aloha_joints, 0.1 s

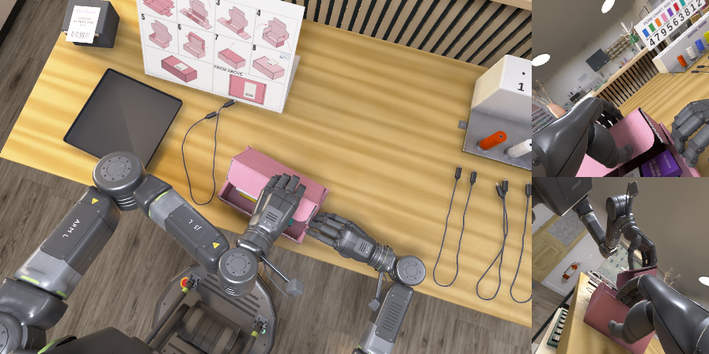R joints 30 27 -17 66 121 -89 -91, 449 -139 922, -4 80 -60, -4 60 80, 40, tips 15 19 124, 22 75 125, 4 74 125, -12 75 122, -27 77 109. L joints 71 10 -81 114 8 -105 83, 469 -48 1048, 45 0 -89, -89 -1 -45, 45, tips 15 -18 124, 21 -77 125, 4 -77 125, -13 -78 122, -28 -80 109. Torso joints 342. Base. Camera 333 -74 1823, 19 12 -97, 50 -86 -1
[1.235, 0.178, -1.413, 1.983, 0.138, -1.831, 1.454, 0.47, 0.015, -0.018, 0.124, 0.021, -0.077, 0.125, 0.004, -0.077, 0.125, -0.013, -0.078, 0.122, -0.028, -0.080, 0.109, 0.515, 0.463, -0.300, 1.157, 2.112, -1.561, -1.580, 0.42, 0.015, 0.019, 0.124, 0.022, 0.075, 0.125, 0.004, 0.074, 0.125, -0.012, 0.075, 0.122, -0.027, 0.077, 0.109, 0.342, 0.000, 0.000, 0.000]

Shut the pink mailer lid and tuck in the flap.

[1.156, 0.184, -1.550, 2.021, -0.079, -1.846, 1.531, 0.47, 0.015, -0.017, 0.124, 0.021, -0.077, 0.125, 0.004, -0.077, 0.125, -0.013, -0.078, 0.122, -0.028, -0.079, 0.109, 0.513, 0.463, -0.309, 1.150, 2.099, -1.559, -1.577, 0.26, 0.015, 0.019, 0.124, 0.021, 0.074, 0.125, 0.005, 0.060, 0.122, -0.013, 0.074, 0.122, -0.027, 0.077, 0.109, 0.343, 0.000, 0.000, 0.000]
